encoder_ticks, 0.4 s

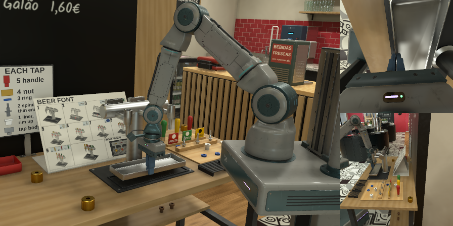R joints 43 47 7 121 -28 12 -41, 395 -250 48, 1 -2 -100, 50 -86 2, 3. Torso joints 565. Base. Camera 531 971 581, -16 -96 -24, -99 14 6
2532,2587,2128,3424,1735,2187,1582,3,565,0,0,2048

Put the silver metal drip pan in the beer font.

2502,2590,2099,3434,1730,2147,1597,0,565,0,0,2048
